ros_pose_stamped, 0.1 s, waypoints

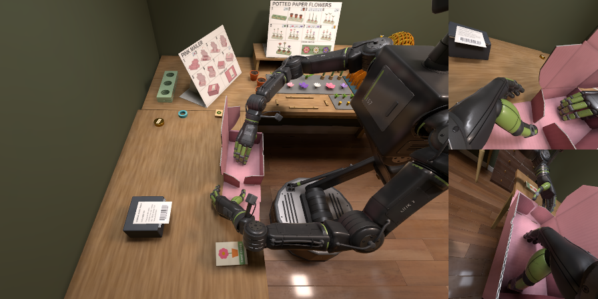R 496 -40 796, 2 2 -100, 35 93 3, 96, tips 15 -9 123, 21 106 124, 4 104 126, -12 107 122, -28 103 103. L 578 169 831, -21 -84 -49, -98 19 10, 80, tips 16 1 124, 21 -94 125, 4 -94 125, -13 -95 122, -28 -96 107. Base. Camera 619 548 1533, -2 -63 -77, -100 0 2
right_pose: {position: {x: 0.4955, y: -0.0403, z: 0.7960}, orientation: {x: 0.180, y: 0.983, z: 0.014, w: 0.006}}
right_gripper: {position: 0.0960}
right_thumb: {thumb_x: 0.0149, thumb_y: -0.0087, thumb_z: 0.1229}
right_index: {index_x: 0.0212, index_y: 0.1059, index_z: 0.1241}
right_middle: {middle_x: 0.0042, middle_y: 0.1040, middle_z: 0.1260}
right_ring: {ring_x: -0.0124, ring_y: 0.1066, ring_z: 0.1217}
right_little: {little_x: -0.0276, little_y: 0.1033, little_z: 0.1028}
left_pose: {position: {x: 0.5783, y: 0.1692, z: 0.8306}, orientation: {x: 0.567, y: -0.652, z: 0.286, w: 0.414}}
left_gripper: {position: 0.0797}
left_thumb: {thumb_x: 0.0156, thumb_y: 0.0007, thumb_z: 0.1243}
left_index: {index_x: 0.0207, index_y: -0.0940, index_z: 0.1254}
left_middle: {middle_x: 0.0037, middle_y: -0.0941, middle_z: 0.1253}
left_ring: {ring_x: -0.0127, ring_y: -0.0948, ring_z: 0.1216}
left_little: {little_x: -0.0275, little_y: -0.0958, little_z: 0.1066}
base: {forward: 0.0000, left: 0.0000, turn_left: 0.000}

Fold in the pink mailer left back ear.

right_pose: {position: {x: 0.4942, y: -0.0428, z: 0.7904}, orientation: {x: 0.182, y: 0.983, z: -0.003, w: -0.002}}
right_gripper: {position: 0.0956}
right_thumb: {thumb_x: 0.0181, thumb_y: -0.0071, thumb_z: 0.1237}
right_index: {index_x: 0.0211, index_y: 0.1060, index_z: 0.1244}
right_middle: {middle_x: 0.0020, middle_y: 0.1053, middle_z: 0.1271}
right_ring: {ring_x: -0.0123, ring_y: 0.1072, ring_z: 0.1219}
right_little: {little_x: -0.0278, little_y: 0.1046, little_z: 0.1017}
left_pose: {position: {x: 0.5842, y: 0.1662, z: 0.8298}, orientation: {x: 0.501, y: -0.716, z: 0.208, w: 0.439}}
left_gripper: {position: 0.0796}
left_thumb: {thumb_x: 0.0157, thumb_y: 0.0000, thumb_z: 0.1248}
left_index: {index_x: 0.0206, index_y: -0.0941, index_z: 0.1253}
left_middle: {middle_x: 0.0038, middle_y: -0.0943, middle_z: 0.1253}
left_ring: {ring_x: -0.0127, ring_y: -0.0950, ring_z: 0.1216}
left_little: {little_x: -0.0274, little_y: -0.0960, little_z: 0.1069}
base: {forward: 0.0000, left: 0.0002, turn_left: 0.000}
